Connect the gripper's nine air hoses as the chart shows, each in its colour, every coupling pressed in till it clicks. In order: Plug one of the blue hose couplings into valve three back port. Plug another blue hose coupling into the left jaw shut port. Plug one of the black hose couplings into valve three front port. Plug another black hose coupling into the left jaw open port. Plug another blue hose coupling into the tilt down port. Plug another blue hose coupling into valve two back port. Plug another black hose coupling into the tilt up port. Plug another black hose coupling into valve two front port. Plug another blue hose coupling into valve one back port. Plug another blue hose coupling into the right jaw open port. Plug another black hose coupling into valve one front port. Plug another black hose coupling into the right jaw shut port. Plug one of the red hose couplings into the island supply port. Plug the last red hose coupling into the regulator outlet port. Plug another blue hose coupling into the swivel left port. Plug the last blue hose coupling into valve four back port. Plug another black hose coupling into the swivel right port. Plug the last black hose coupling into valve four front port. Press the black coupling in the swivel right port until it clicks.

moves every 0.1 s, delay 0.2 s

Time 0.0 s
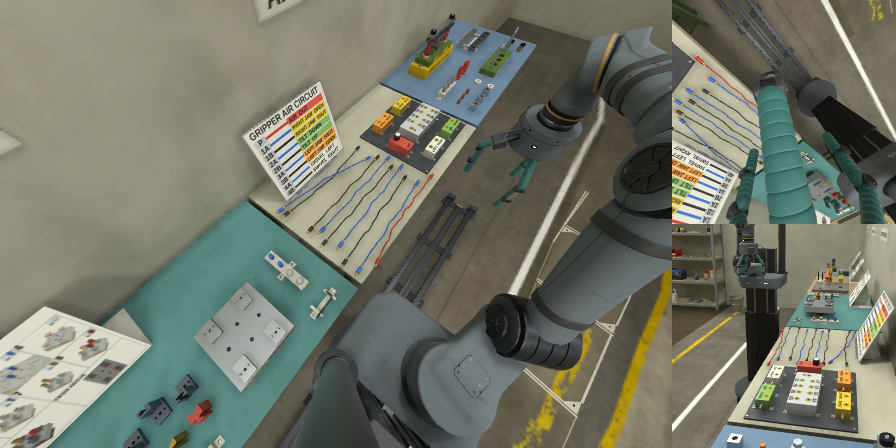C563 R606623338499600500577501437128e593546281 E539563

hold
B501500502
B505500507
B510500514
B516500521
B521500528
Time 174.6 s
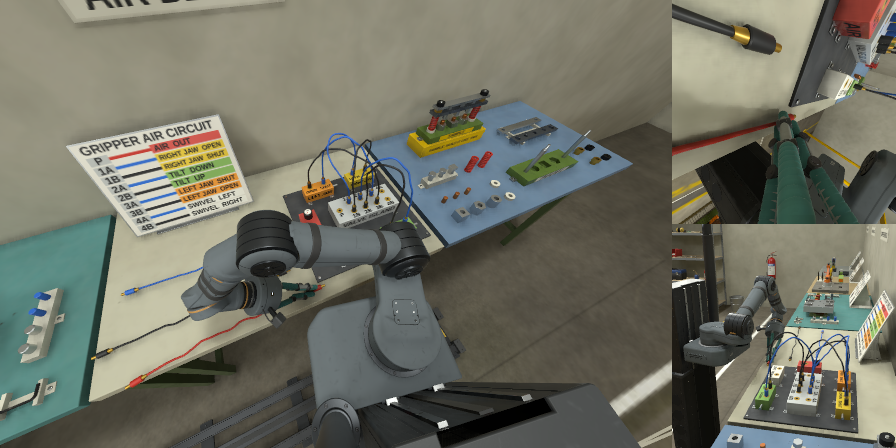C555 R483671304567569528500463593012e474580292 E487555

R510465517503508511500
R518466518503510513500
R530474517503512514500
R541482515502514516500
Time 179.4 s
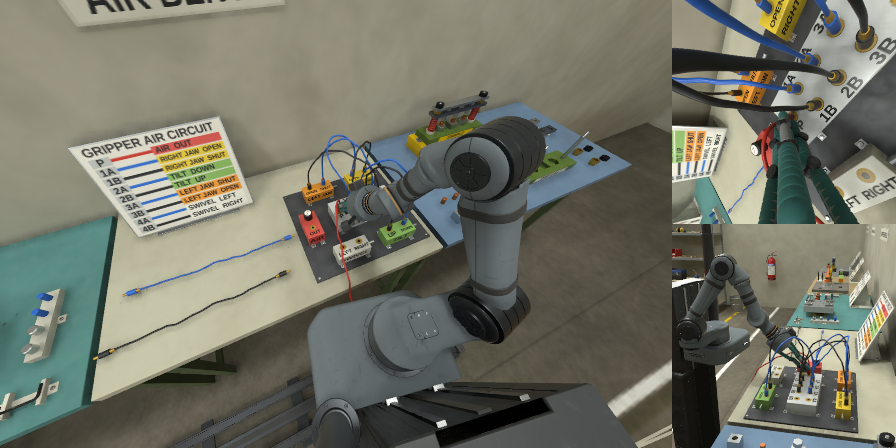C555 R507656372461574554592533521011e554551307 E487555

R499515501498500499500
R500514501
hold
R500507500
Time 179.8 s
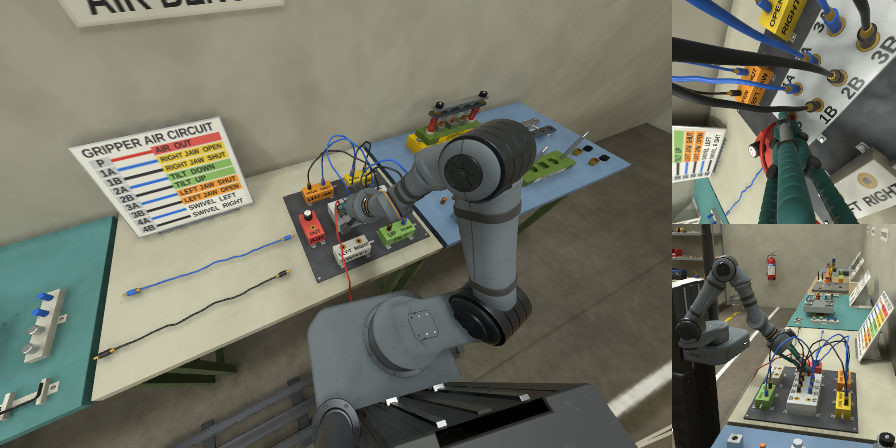C555 R507657373460573555592533521011e552552308 E487555

R500503499498500499500
R500502499
hold
hold
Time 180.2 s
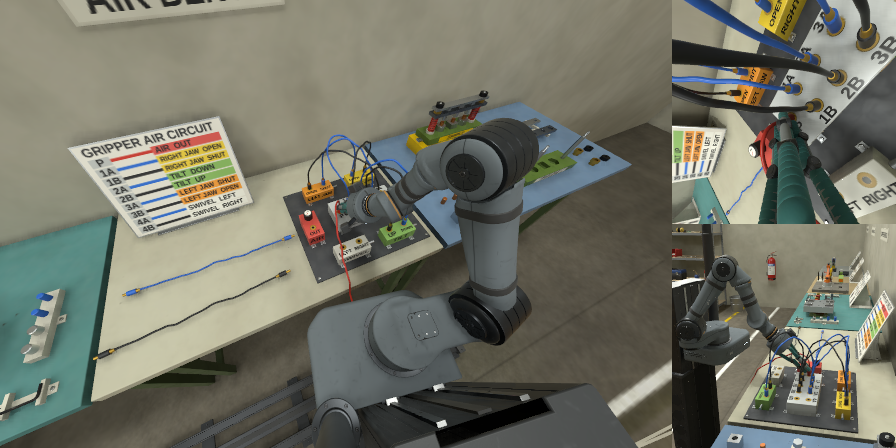C555 R507657372461574555592533521011e553552307 E487555

R500501499
R500500499
R500499500
R500498500
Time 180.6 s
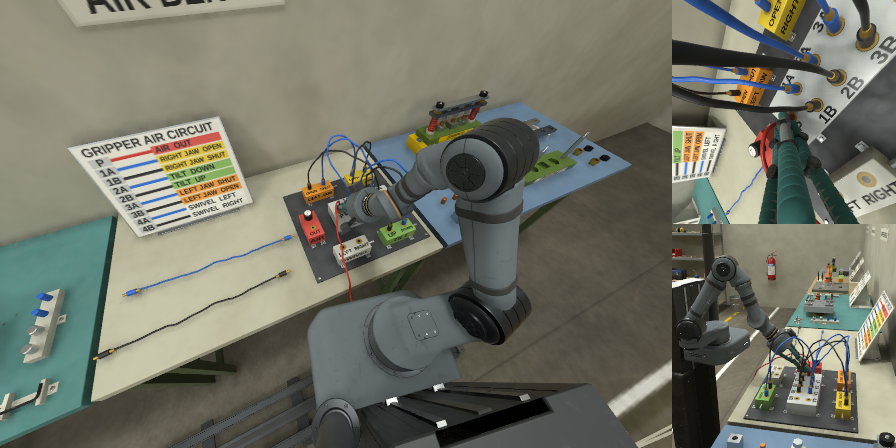C555 R507657372461574554592533521011e553551307 E487555

hold
hold
hold
hold
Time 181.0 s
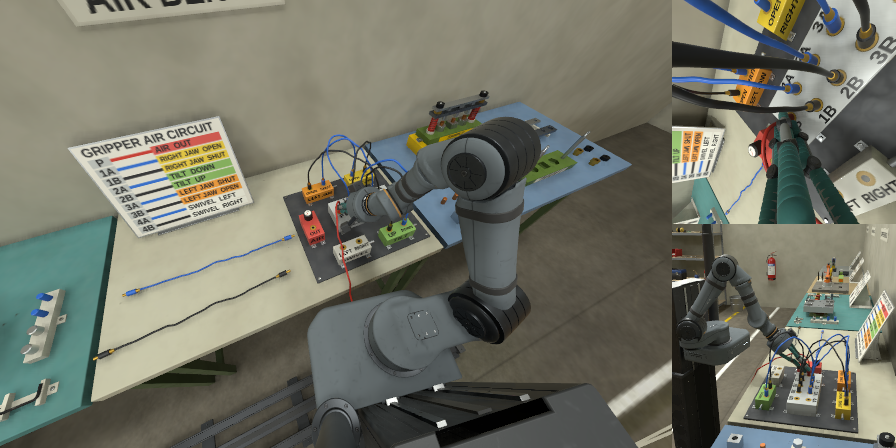C555 R507657372461575554592533521011e553551307 E487555

R500498500500500500514
hold
hold
hold
hold
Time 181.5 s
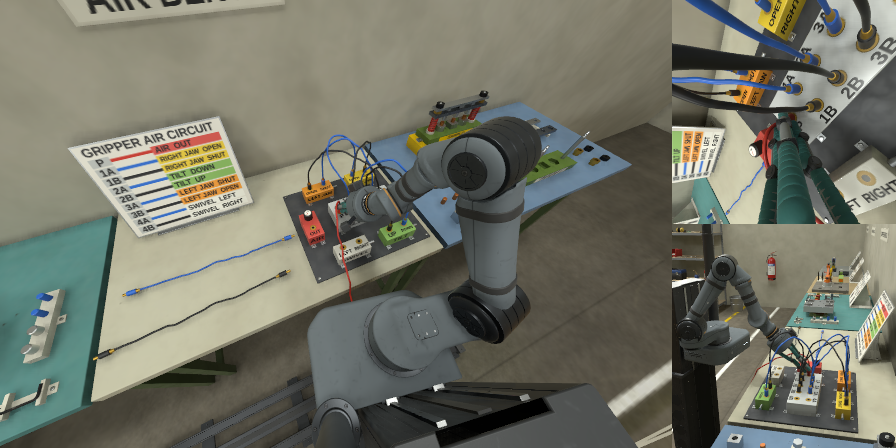C555 R507656372461575554592533521016e553551307 E487555

hold
R502497497
R505492493
R508485487
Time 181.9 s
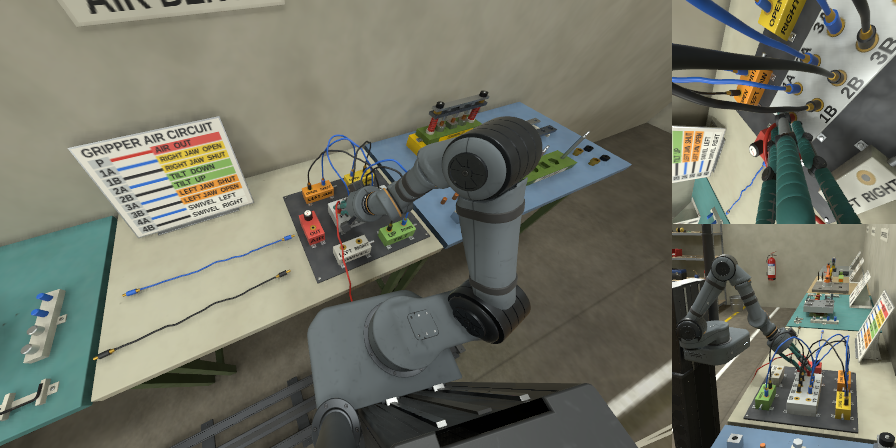C555 R507657372461575554592533521025e553551307 E487555

R509479481499498498500
R505479476496496495500
R497483472493492490500
R489489468491489486500
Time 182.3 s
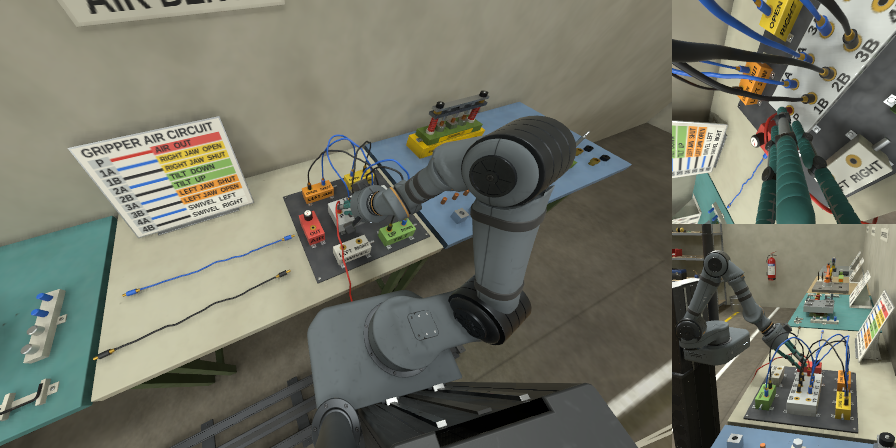C555 R510650367461575553592532522025e558546300 E487555

R484492465489487483500
R480494463487486483500
R475497463486484484500
R471501463485484487500
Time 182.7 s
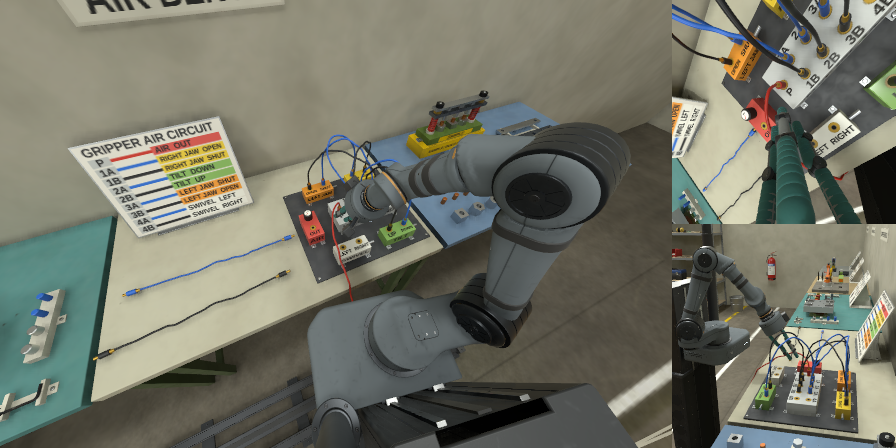C555 R507644354470587538593518532025e560543291 E487555

R466504462485484492500
R461507464484485498500
R458510468484486503500
R457513471484488507500
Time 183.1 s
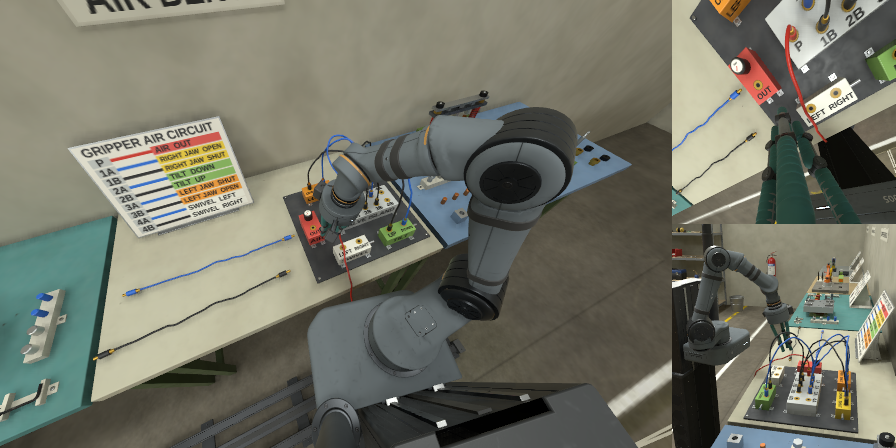C555 R495644337481597513586510550025e552544299 E487555

R456515472484489510500
R455515474484490513500
R455516476484491515500
R455517478484491516500e472528523
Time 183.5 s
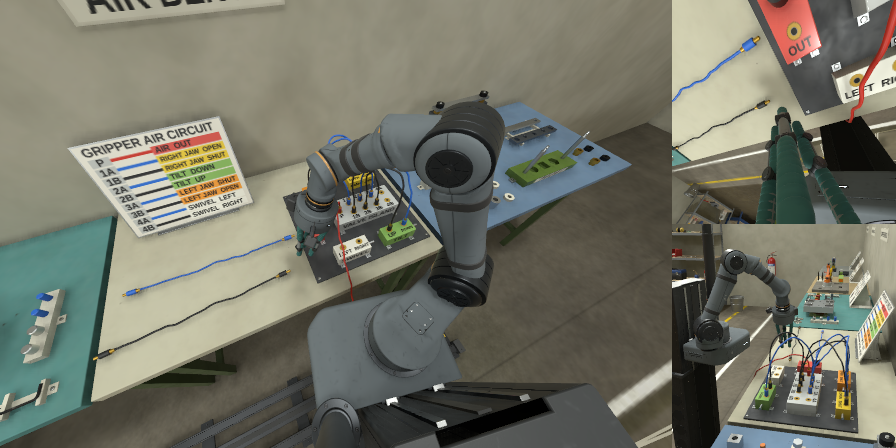C555 R477649324473595486574530561025e539547308 E487555

R455518477484491515500e470535522
R460520478485491514500e469538523
R468524482486491512500
R478525488489492509500
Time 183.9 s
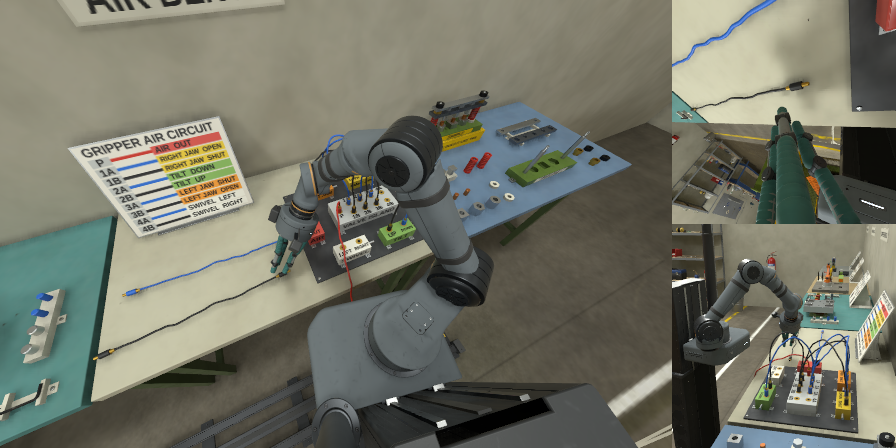C555 R457656314459582460556558559025e526559318 E487555

R489523493492493505500
R496516496496495502500
R499508499
R500502500500500501500
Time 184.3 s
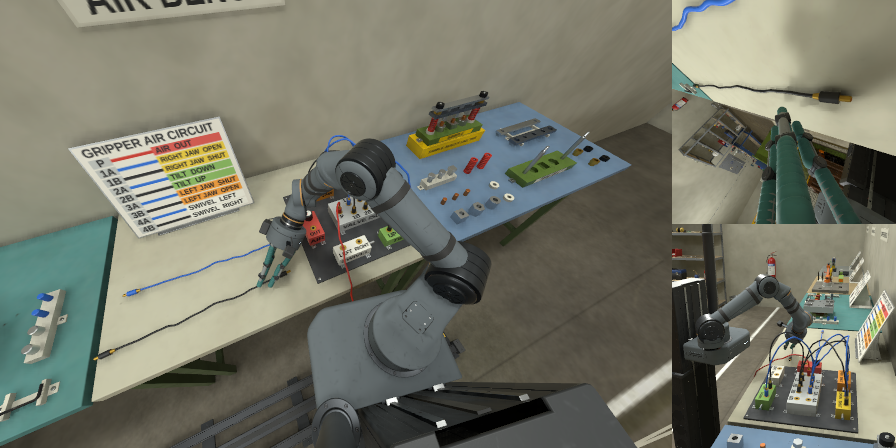C555 R448666308456568442541573554025e515574328 E487555

hold
hold
hold
hold
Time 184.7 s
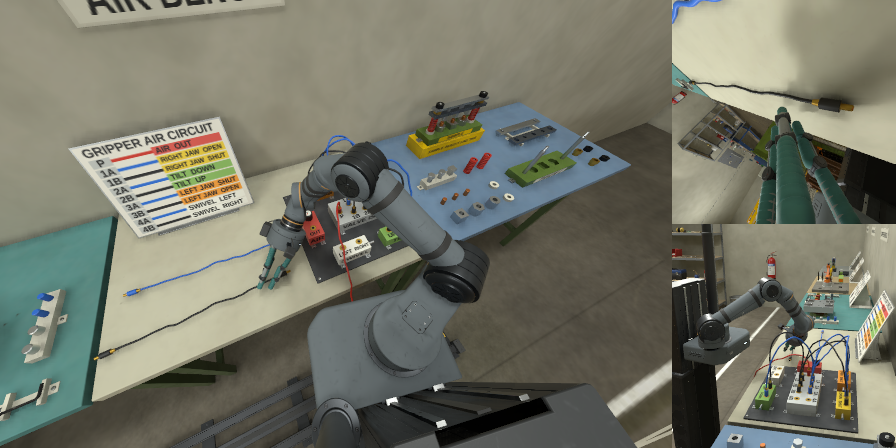C555 R447668308456567440539574554025e513576329 E487555

hold
hold
hold
hold
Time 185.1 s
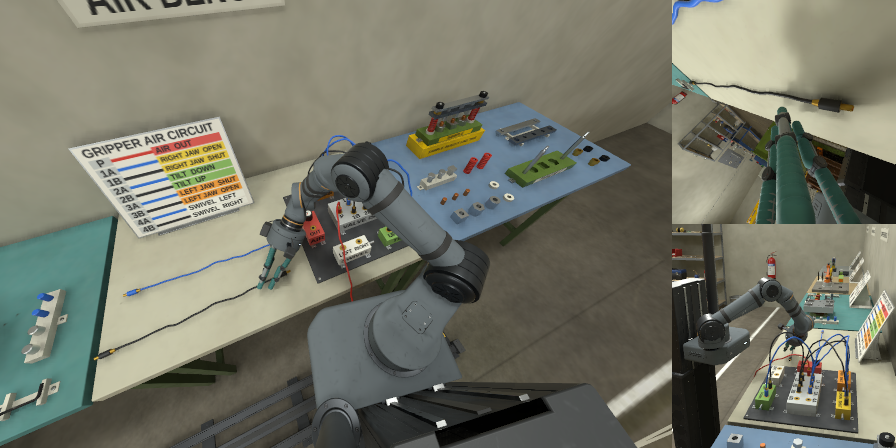C555 R447668308456567440539574554025e514576329 E487555

hold
hold
hold
hold
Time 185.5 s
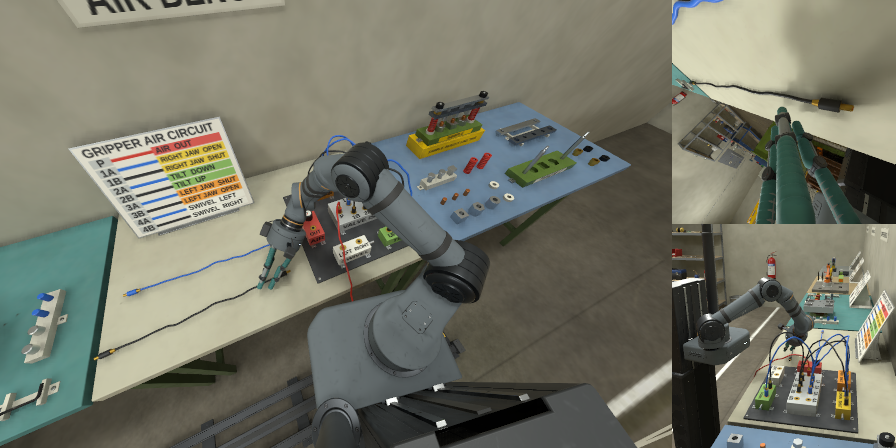C555 R447668308456567440539574554025e514576329 E487555

hold
hold
hold
hold
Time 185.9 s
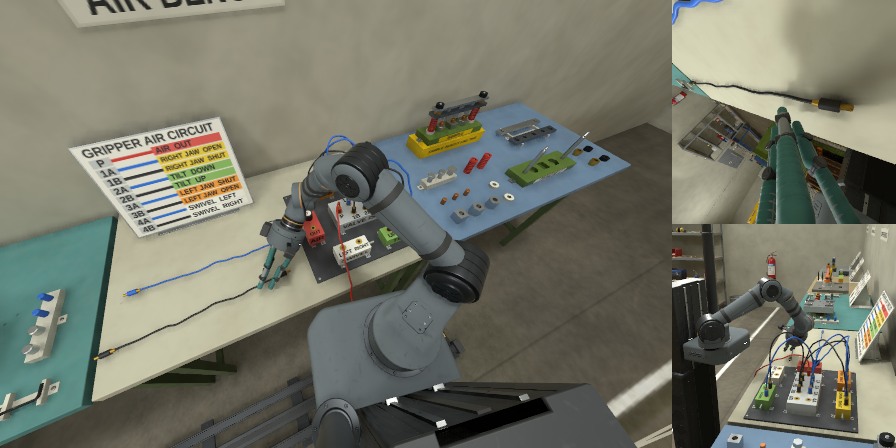C555 R447668308456567440539574554025e514576329 E487555

hold
hold
hold
hold
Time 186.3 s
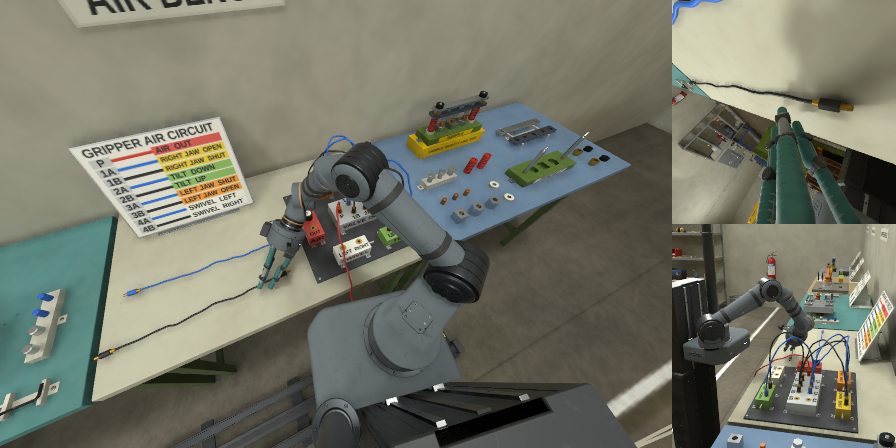C555 R447668308456567440539574554025e514576329 E487555

R508497500503497499500
R518494501507493498500
R531490502512489496500
R540488502515486493500
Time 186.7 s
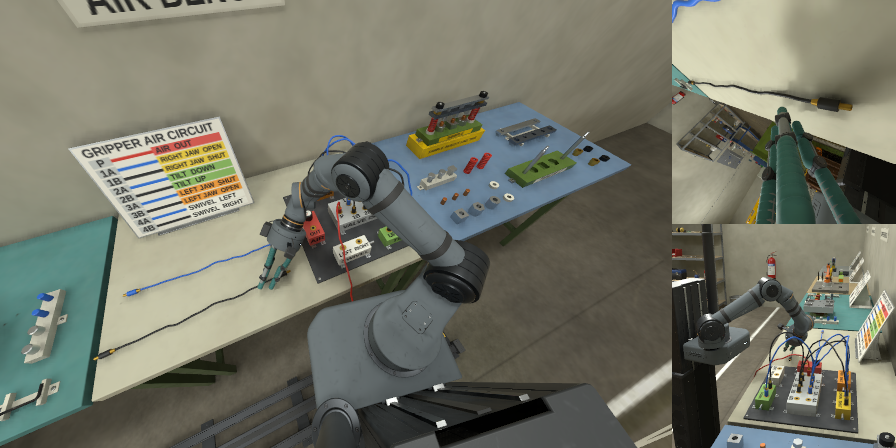C555 R448668308456567440539574555025e514575328 E487555

R546487503517484491500
R550488503519484489500
R552488504519483490500
R553487503518482491500
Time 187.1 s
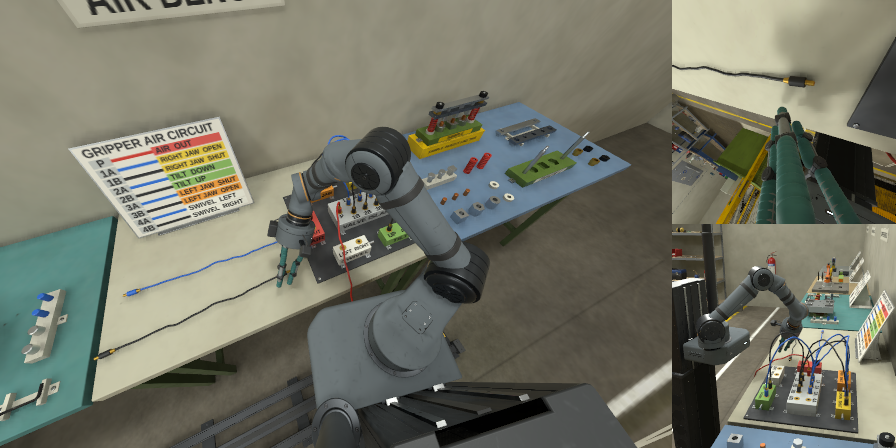C555 R465663309474583450532556576025e521563322 E487555

R553487503516481494500
R553488502514480496500
R551489502512479498500e536485475
R548492501510479500500
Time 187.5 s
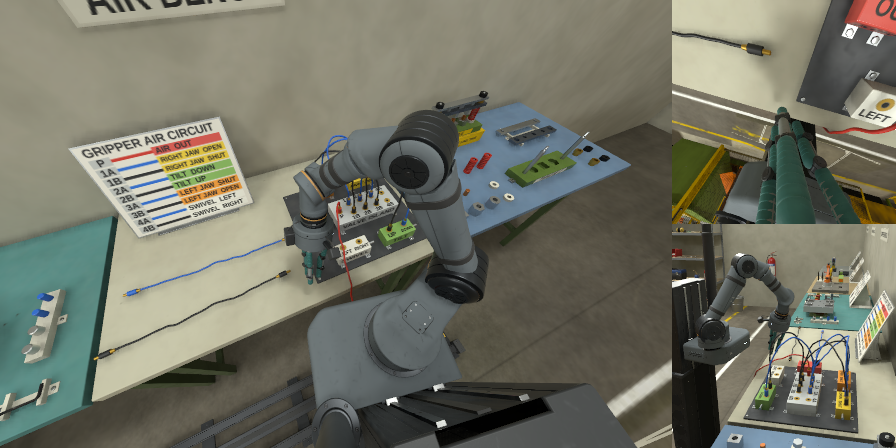C555 R487657310494595471515530594025e533550310 E487555

R542499500508480500500
R535508500508482499500
R522515501507487499500
R510517500505492499500
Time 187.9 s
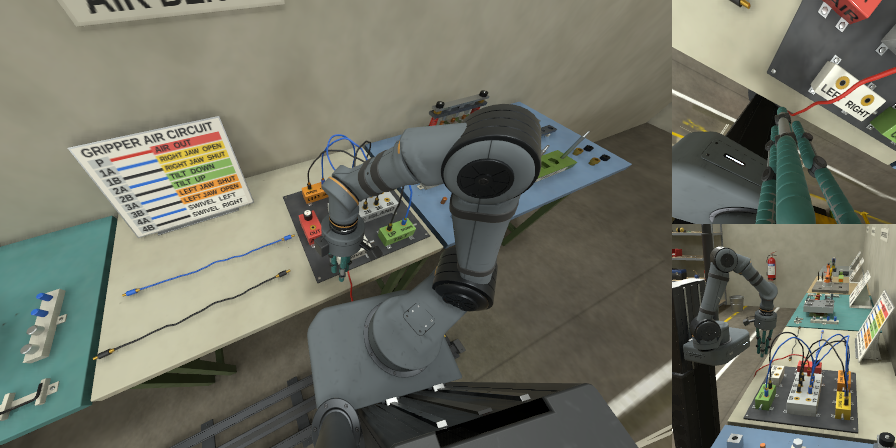C555 R507654310499599486486514598025e548544300 E487555

R503511500502496499500
hold
hold
hold
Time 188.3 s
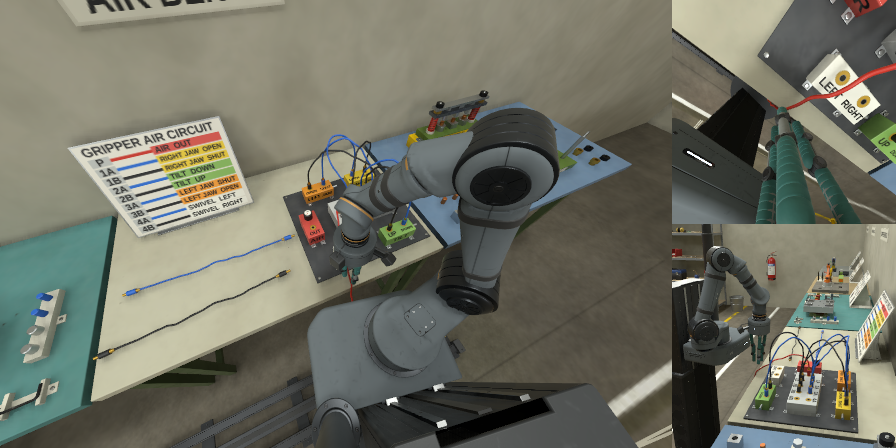C555 R514660310502600493472507596025e549544298 E487555

hold
hold
R501508500500499500495
R501516500499498499500
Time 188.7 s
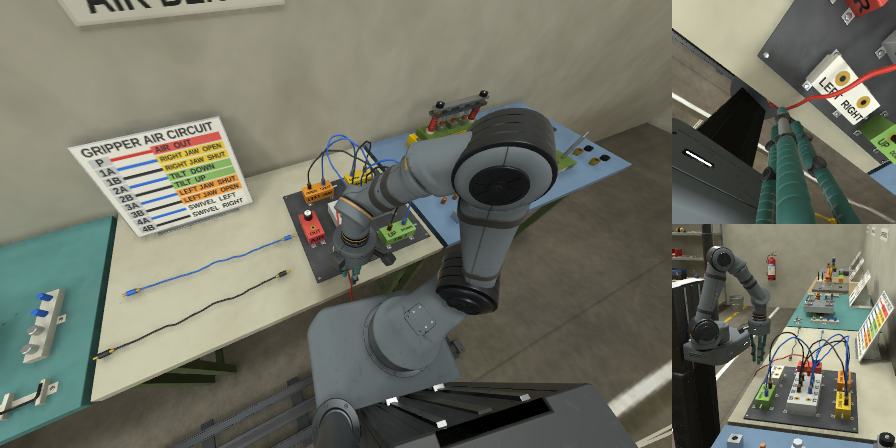C555 R514660310502600493472507596025e549544298 E487555

R501518499499498499500
R500517499499498500500
R501515499
R501513499
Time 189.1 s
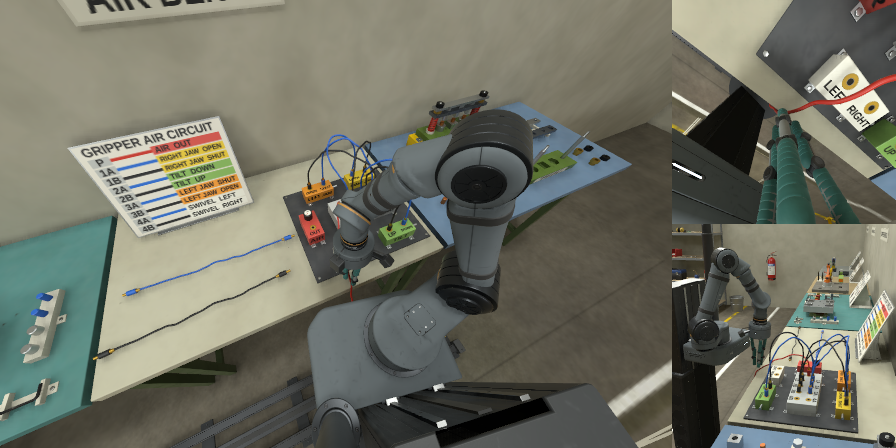C555 R514665310503600492470508595020e545546300 E487555

R500507499
hold
R500500500
hold
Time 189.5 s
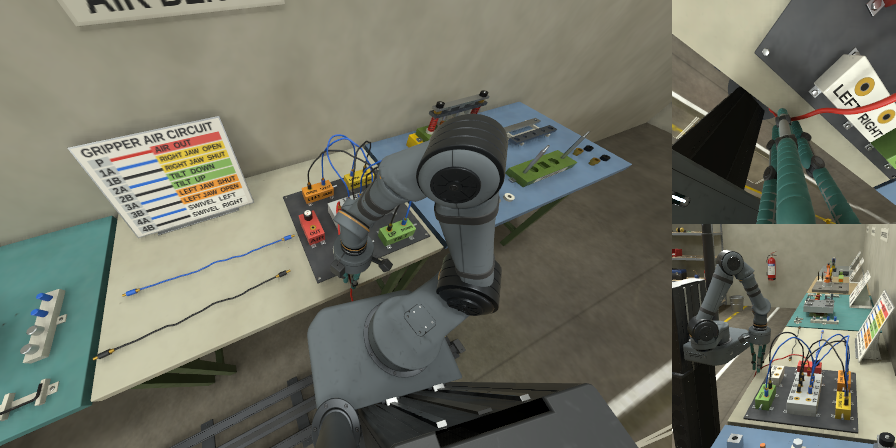C555 R514671310503600492469509595020e541548302 E487555

R500500500500500500480
hold
hold
hold
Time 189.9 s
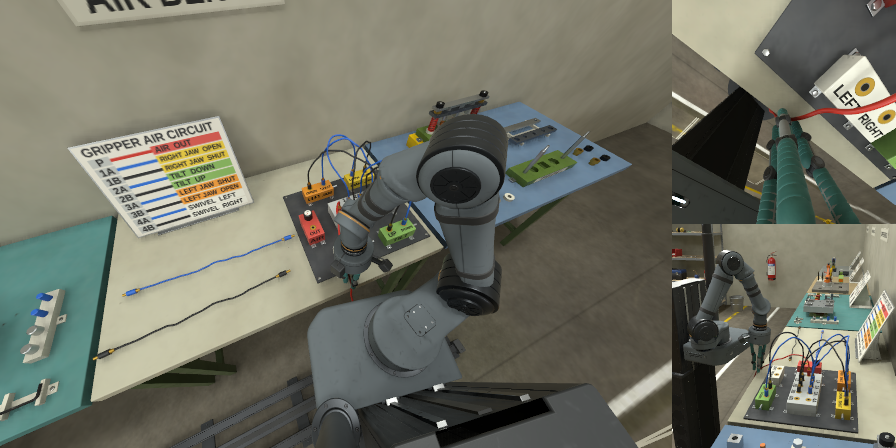C555 R514671310503600492469509595020e541548302 E487555

hold
hold
hold
hold
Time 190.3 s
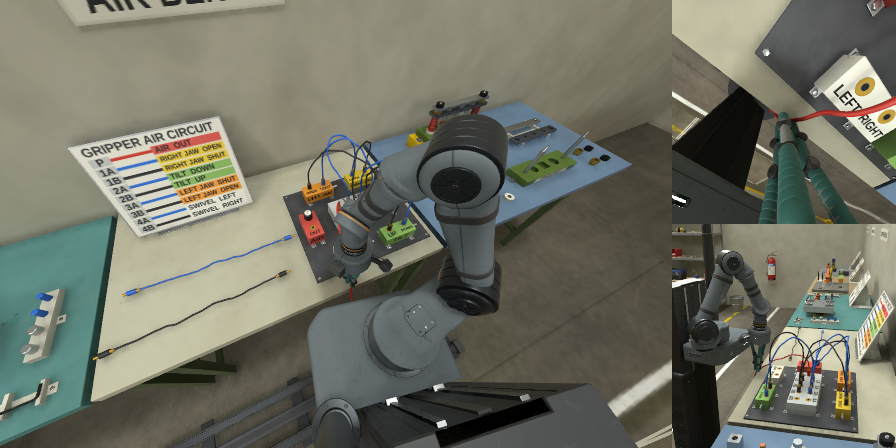C555 R514671310503600492469509595008e541548302 E487555

hold
hold
hold
hold
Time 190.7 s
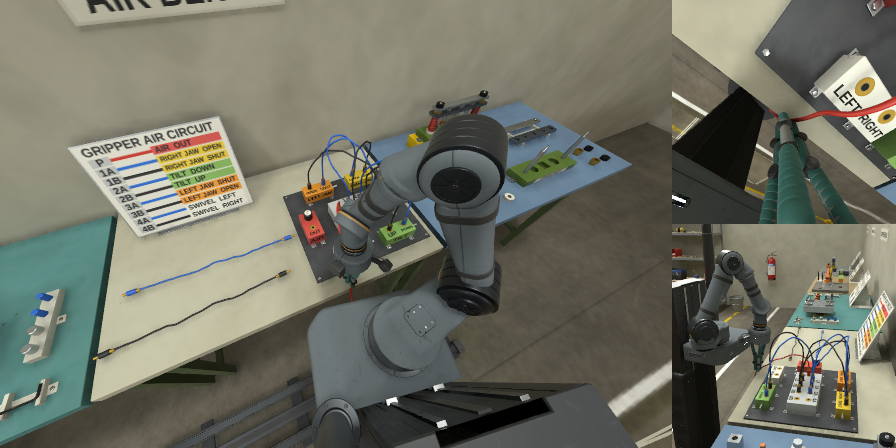C555 R514671310503600492469509595007e541548302 E487555

hold
hold
hold
hold
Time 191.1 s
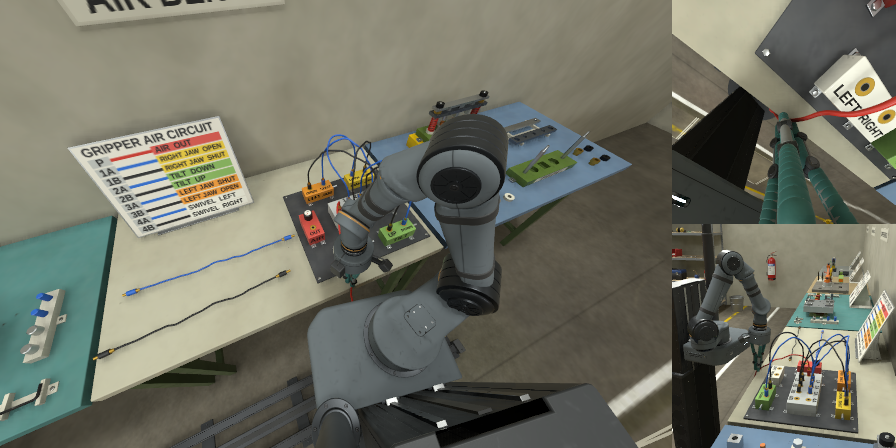C555 R514671310503600492469509595007e541548302 E487555

hold
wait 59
R499491501499501500500
R498482502
R497473503497502499500
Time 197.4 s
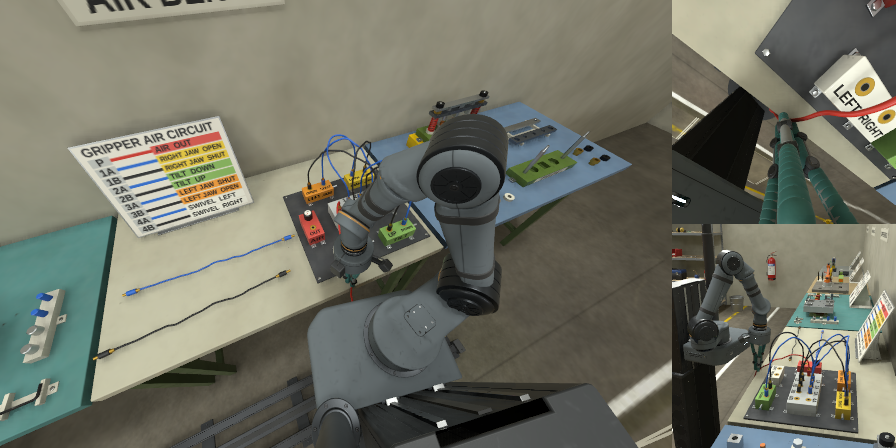C555 R514671310503600492469509595007e541548302 E487555

R497468503496503498500
R495465504495505498500
R493465503494507499500
R490466503492509499500
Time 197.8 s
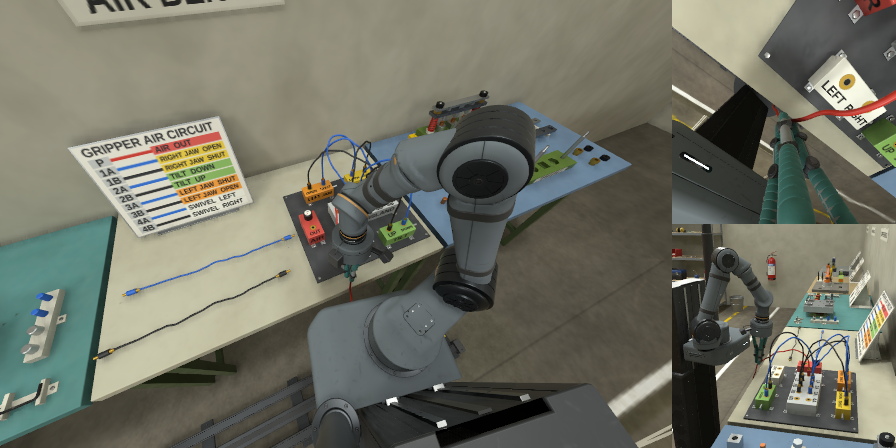C555 R513660311503599488472513595007e547544301 E487555

R488466503490512499500
R483468504488516500500
R480471504485519500500
R477475503484521501500
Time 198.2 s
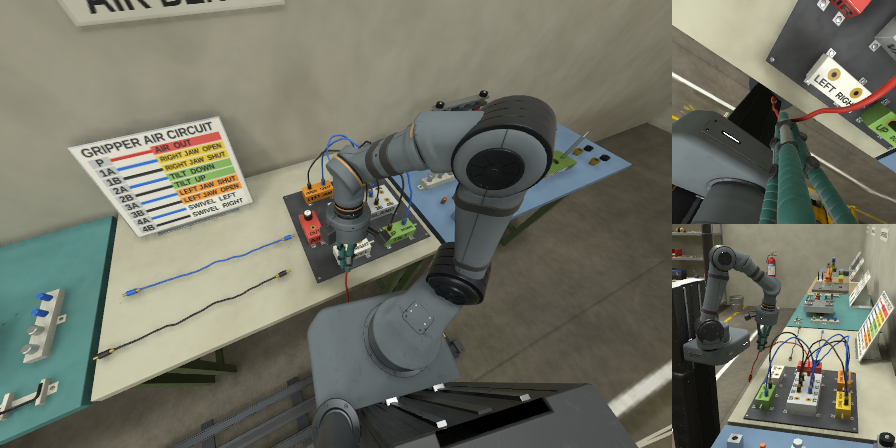C555 R509644312501597476486524596007e550543303 E487555

R475478503484522502500
R472483502484523502500
R468488502485523503500
R466495503487522504500e495509514
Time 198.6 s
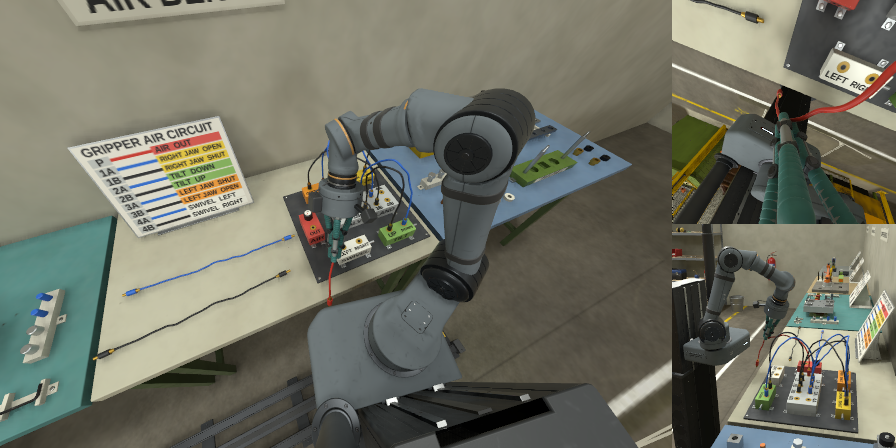C555 R501634313492590458510542590007e547544310 E487555

R465500503489521505500e496509511
R465504502491519505500e495508509
R465507502493518505500
R466510502494517505500
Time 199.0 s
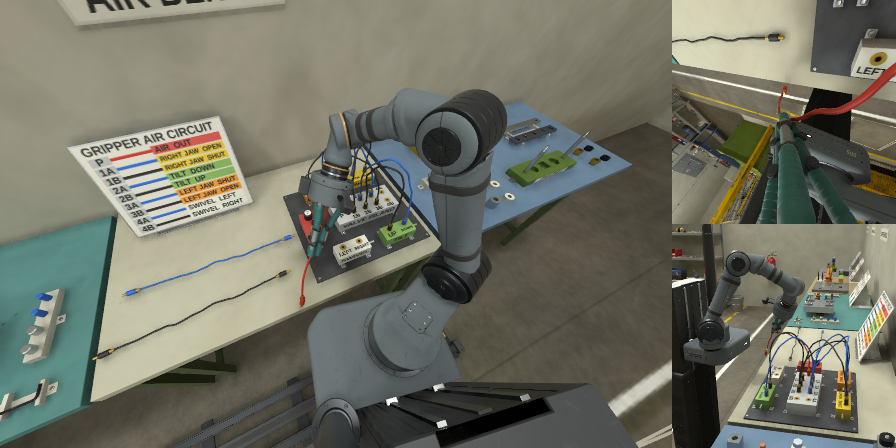C555 R487629314473579446534561572007e544547316 E487555

R468511502494516505500
R474509502495513504500
R482507502497509503500
R491504501499505502500
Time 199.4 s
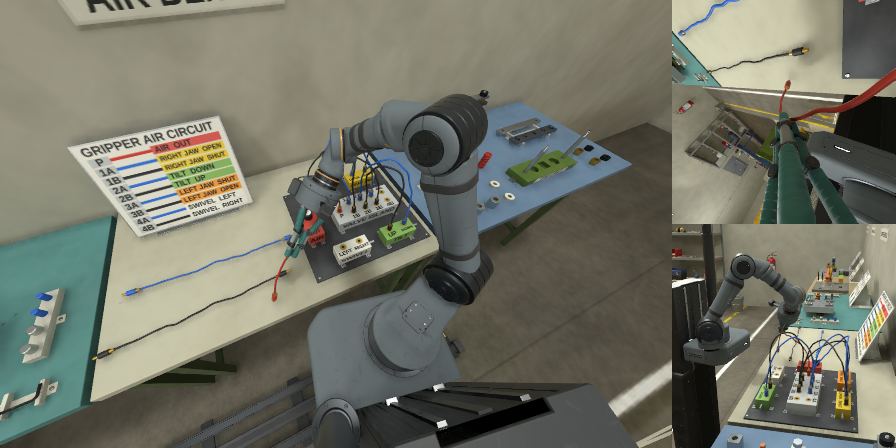C555 R470633316452570447547572552007e540550319 E487555

hold
hold
hold
R499500499
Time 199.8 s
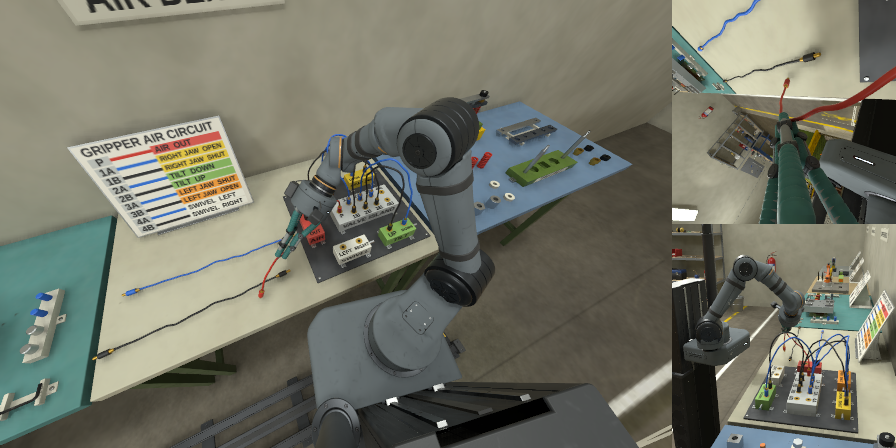C555 R465635316446567449549575546007e539551320 E487555

hold
hold
R500500500
hold
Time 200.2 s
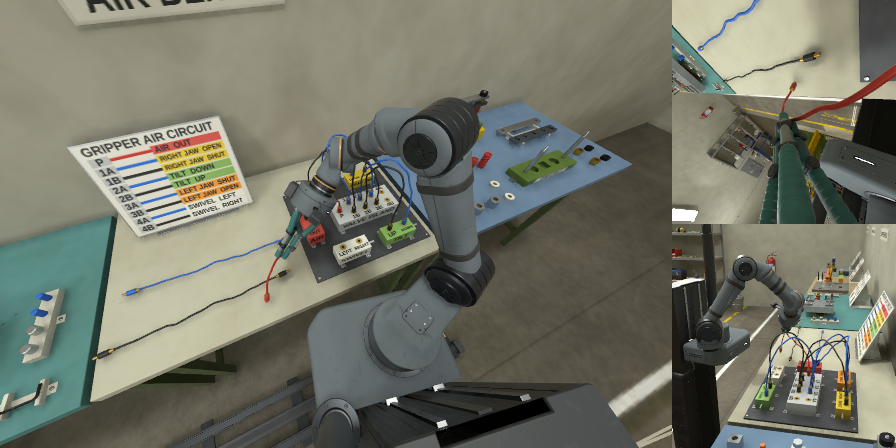C555 R465635316446567449549574546007e539551320 E487555

hold
hold
hold
hold
